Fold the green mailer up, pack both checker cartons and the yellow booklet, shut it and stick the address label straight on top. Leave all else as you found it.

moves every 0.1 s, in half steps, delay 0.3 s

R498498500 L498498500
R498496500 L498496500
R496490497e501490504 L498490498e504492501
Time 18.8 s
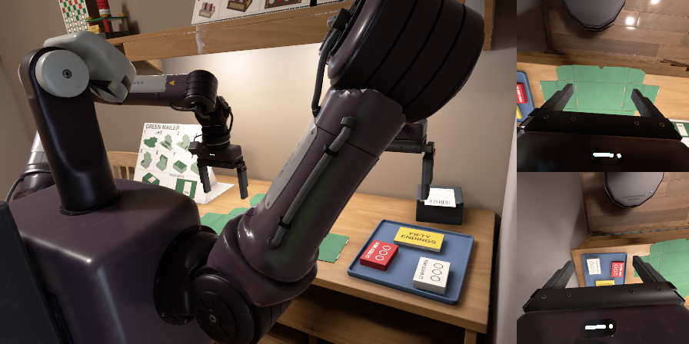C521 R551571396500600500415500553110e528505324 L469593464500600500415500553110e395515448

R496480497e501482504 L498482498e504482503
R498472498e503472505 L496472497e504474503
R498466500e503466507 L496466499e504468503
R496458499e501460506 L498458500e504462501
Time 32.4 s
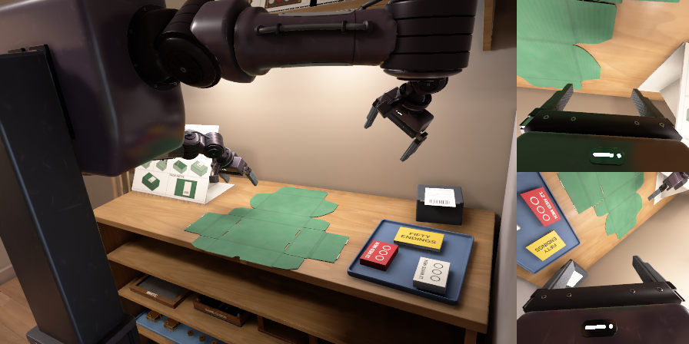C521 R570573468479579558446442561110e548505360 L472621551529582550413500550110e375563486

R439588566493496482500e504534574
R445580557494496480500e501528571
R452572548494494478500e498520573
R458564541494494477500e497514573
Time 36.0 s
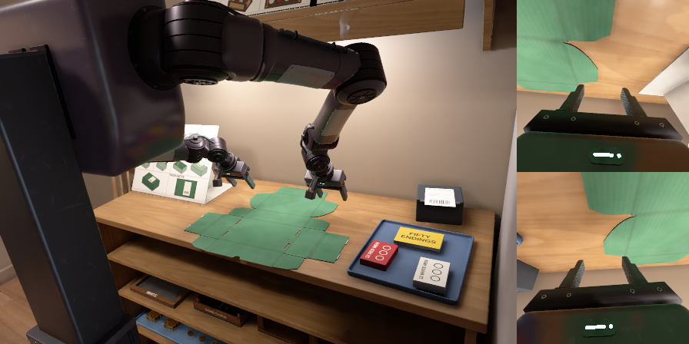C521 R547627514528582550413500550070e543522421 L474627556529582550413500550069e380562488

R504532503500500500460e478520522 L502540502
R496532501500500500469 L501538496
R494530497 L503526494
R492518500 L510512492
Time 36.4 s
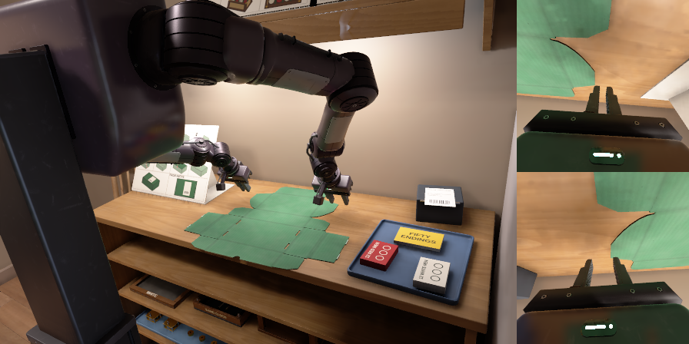C521 R553634516529582549413500550030e540525424 L475634561528582549413500550004e386561489

R489508502 L514502488
R494508499 L516496489
L514484490
L509470494
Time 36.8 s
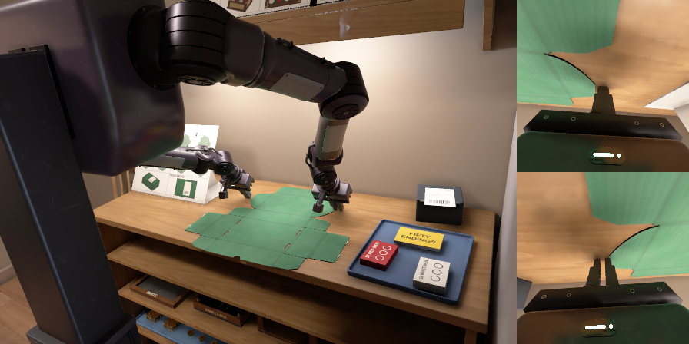C521 R551639517528582550413500550001e537529427 L476640560528582550413500550000e389561488

L516462491
L525458484
L535456478
L548466470
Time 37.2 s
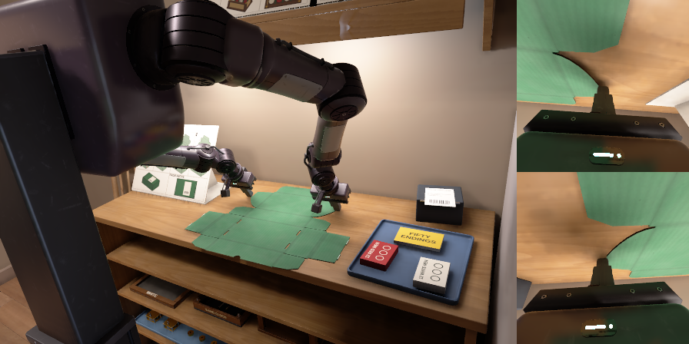C521 R551640517529582550413500550000e537530427 L478637559527582550413499549000e390561488

L557478466
L564498461
R492508500500498502500 L558524464
L541532475
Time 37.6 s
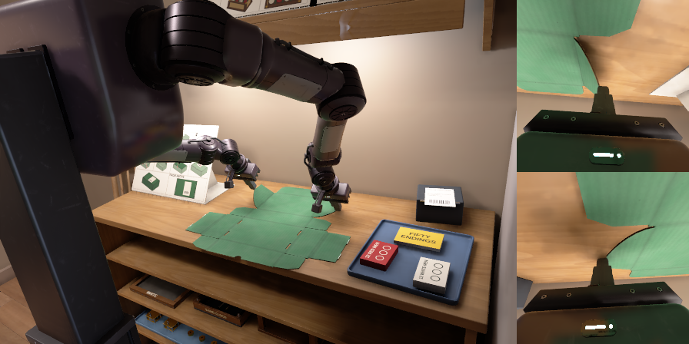C521 R552639517530582549414501550000e537530427 L483629556527582550413499549000e391561488

L526538482
L510544490
L501542496
R490506500 L496530499
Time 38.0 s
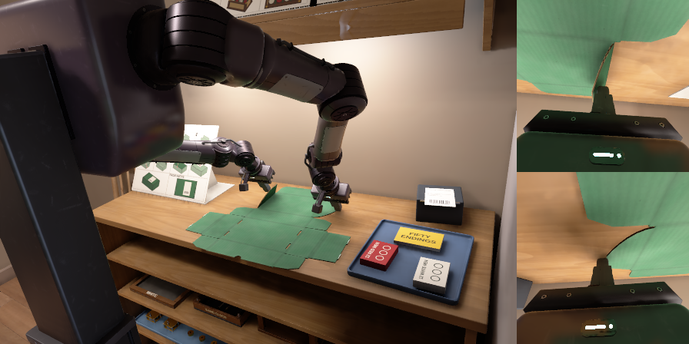C521 R552640517529582550414500550000e537530427 L496631549528582550413500550000e401560486

R485506503
R483500505
R483488505
R485474505
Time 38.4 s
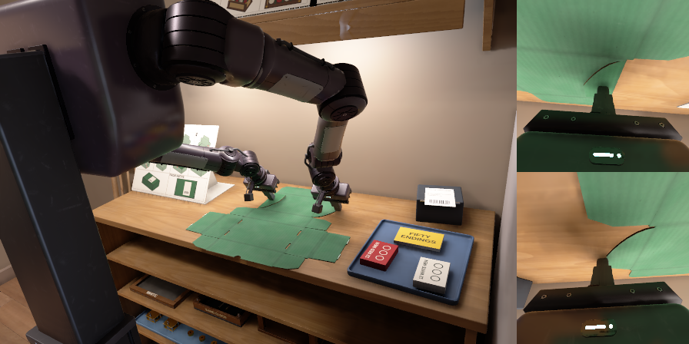C521 R552639517529581550414500550000e536530427 L498638548529582550413500550000e407559484

R486462510
R482460511e507476505
R473460513e502478513
R461468521e492490519
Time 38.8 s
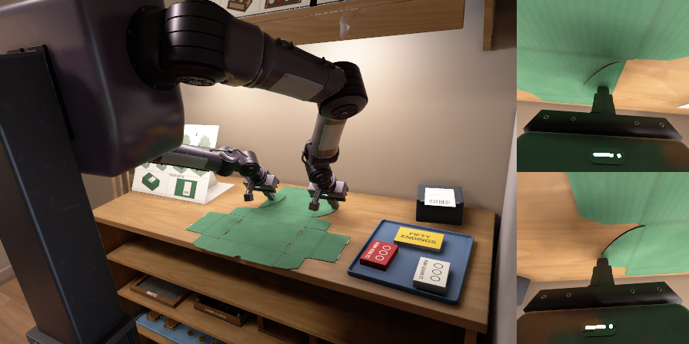C521 R549637518529582550413500550000e537529427 L498638548529582550413500550000e406559484

R450480529e483500525
R443498530e471514535
R445514530e462520538
R457528522
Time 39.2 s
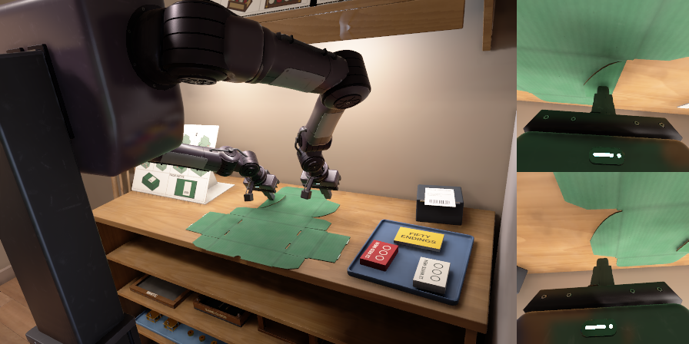C521 R543629521529582550413500550000e538524428 L498638548529581550413500550000e407559484

R473538515
R484542507
R491542502
R498528500
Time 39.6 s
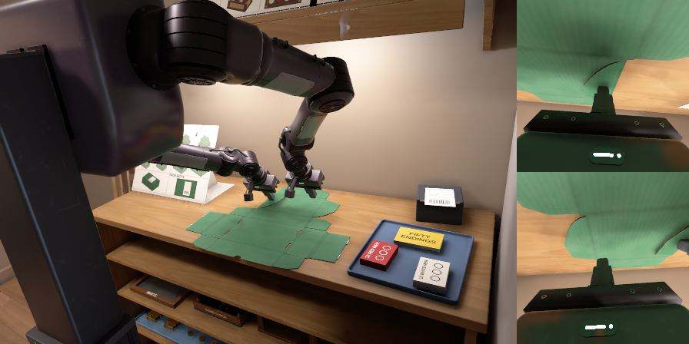C521 R532631528529582549413500550000e532528435 L498638548529582550413500550000e406559484

R498510500
R502504500500500500510 L498498500500500500500
R500502500500500500505
hold
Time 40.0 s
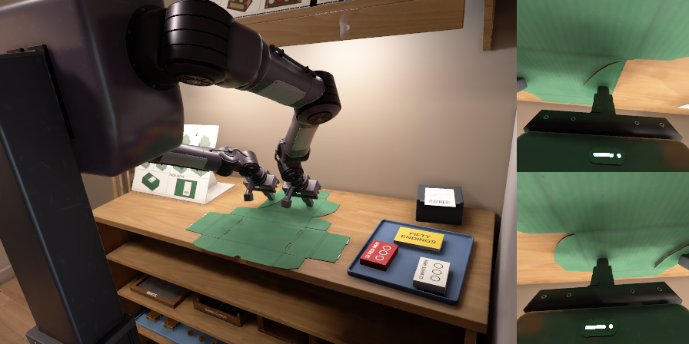C521 R530639529529582550413500550000e527533437 L498638548529582550413500550000e406559484

hold
hold
hold
R505480495 L496506499
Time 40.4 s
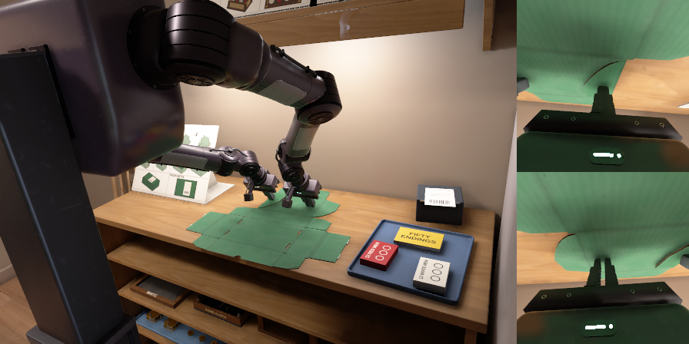C521 R531639529529582549413501550010e527533437 L498638548529581550413500550000e406559484

R514464488 L496512499
R537472478
R559492468500502500500 L496512499
R572500463e530488471
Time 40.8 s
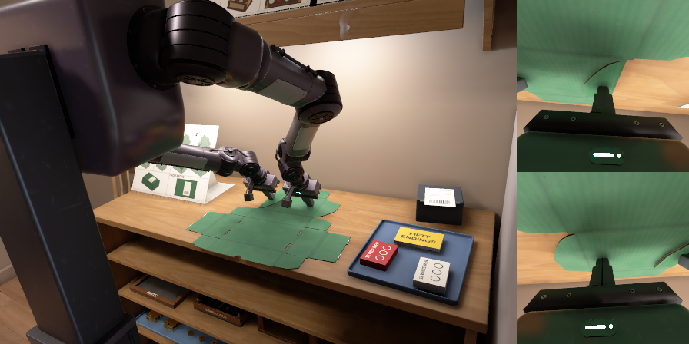C521 R531638529529582550413500550000e528532436 L498638548530581550413501550000e406559484

R573502461e528486471
R566502464e524492472
R553502469500502500500e516496479
R530500483
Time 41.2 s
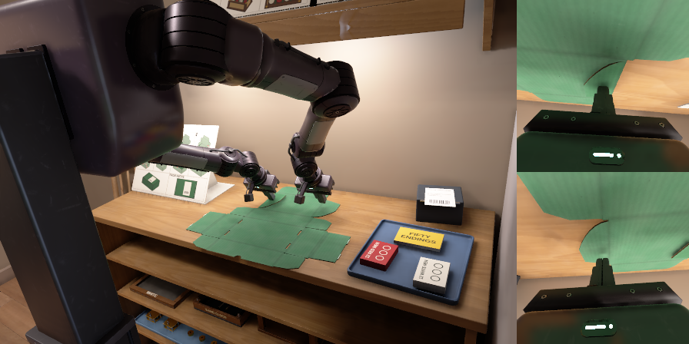C521 R540634523529582549414500551000e535528430 L498638548530581551413501550000e407559484

hold
R500500500500500500500
hold
R498502500
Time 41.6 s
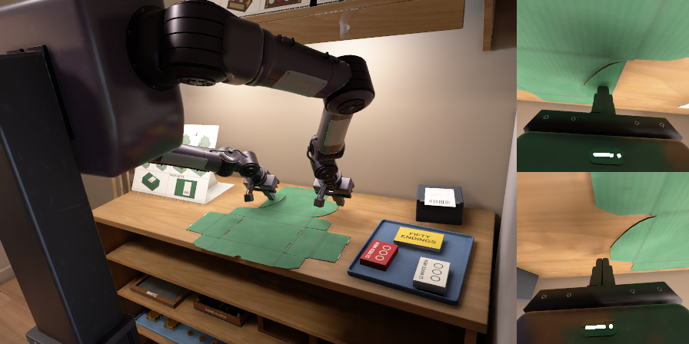C521 R554635516530582549414500551000e540526425 L498638548529581551413500550000e407559484

R498514500
R498528502
R495528503
R489518506
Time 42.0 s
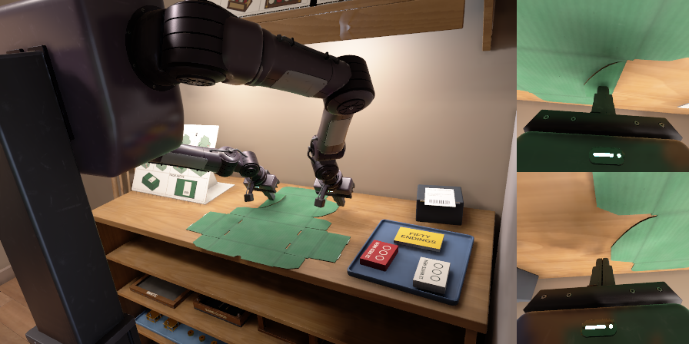C521 R554635516529582549414500551000e540527425 L498638548530581550413500550000e407559484

R486506508
R482504511
R482494511
R484482509
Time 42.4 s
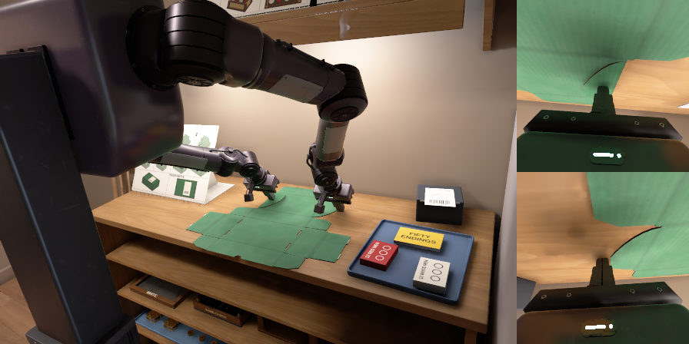C521 R553640516530582549414500551000e537530426 L498638548530581551413500550000e407559484

R484468509
R477460512e509476504
R468458518
R459462525
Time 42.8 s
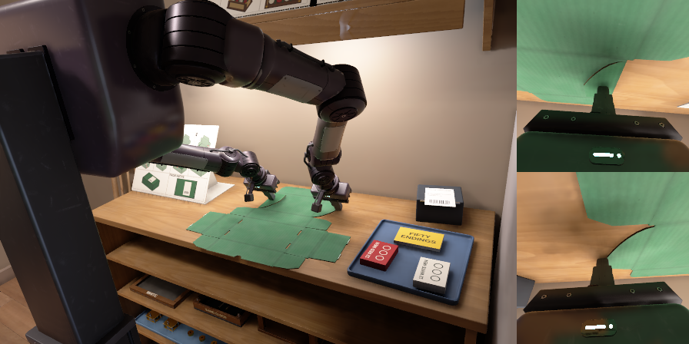C521 R552638517531582549415501552000e537530427 L498638548529581551413500550000e407559484

R445472532
R434486538
R430508538e467514536
R443522532e463518536
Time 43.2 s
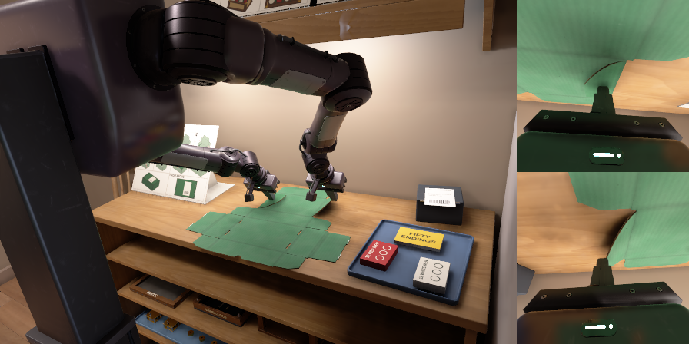C521 R548630519531582549415502552000e539525427 L498638548529581551413500550000e407559484

R459532523e462526529
R475542512e463530522
R487544506
R496540501
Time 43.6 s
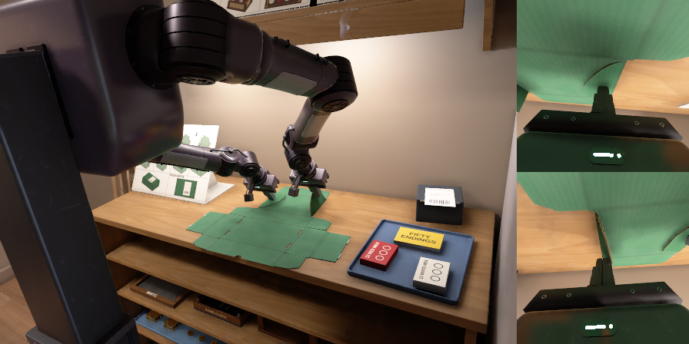C521 R535630527530582549414500551000e533527434 L498638548530581551413500550000e407559484

R500524498
R503512496 L496510497
R503502496 L498500498
R505488495 L498486500
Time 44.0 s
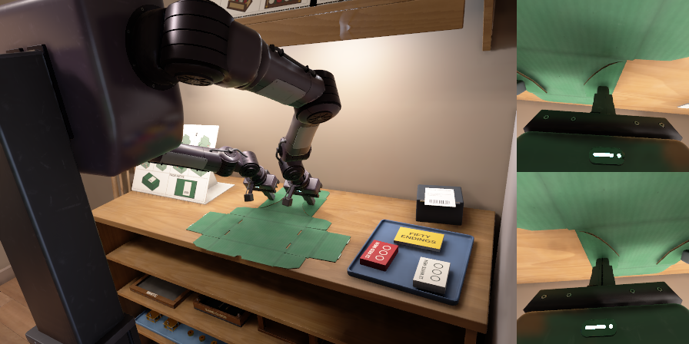C521 R531638530530582550414500551000e526533437 L498638548530581551413501550000e407559484

R510468492 L495466503498502502500
R517452487 L488452510
R529458477e532470484 L473458515500502500500
R540472469e530474479 L455472522
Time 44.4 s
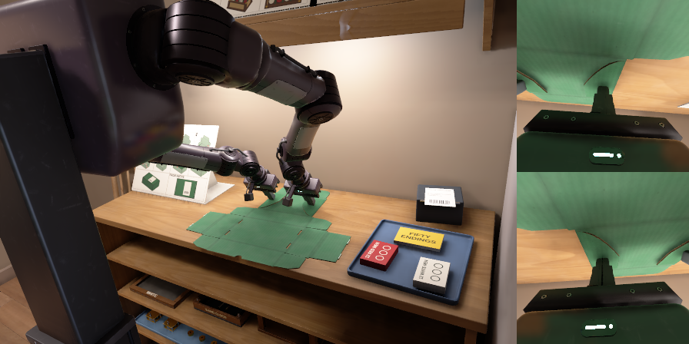C521 R532638529529582549414500551000e528532437 L498638548529582550414500550000e406559484

R543486457e531484467 L437488519
R535498444e532488459 L429498507
R524508425498500502500e533490453 L423508486498500502500
R512512413495500503500e530494451 L418514468495500503500
